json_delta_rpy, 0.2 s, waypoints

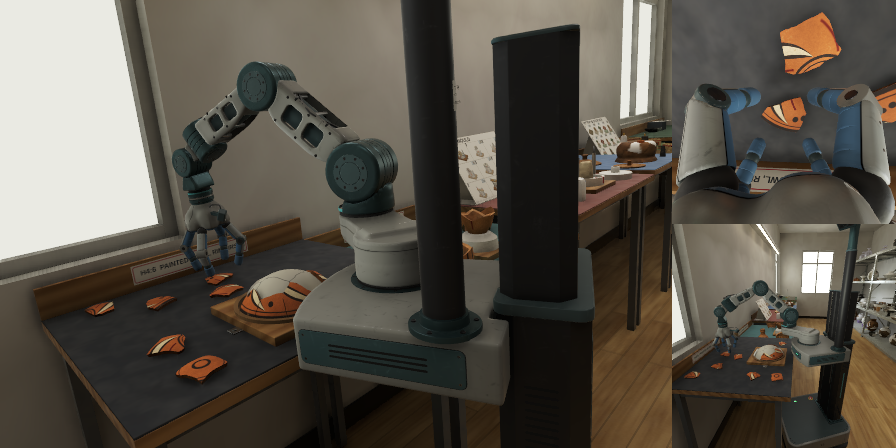R 609 -158 55, -2 -7 -100, 93 37 -5, 88, tips 0 -54 157, 53 0 157, 0 53 157, -53 0 157. Base. Camera -203 677 371, 47 -86 -22, -88 -46 -11

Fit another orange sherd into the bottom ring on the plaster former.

{"arm": {"position": {"x": -1.3, "y": -0.1, "z": 1.1}, "thumb": {"thumb_x": 0.0, "thumb_y": -0.7, "thumb_z": 0.0}, "index": {"index_x": -0.1, "index_y": 0.0, "index_z": 0.1}, "middle": {"middle_x": 0.0, "middle_y": 0.2, "middle_z": 0.1}, "ring": {"ring_x": -0.5, "ring_y": 0.0, "ring_z": 0.0}}, "base": {"forward": 16.5, "left": 0.0, "turn_left": 0.1}}
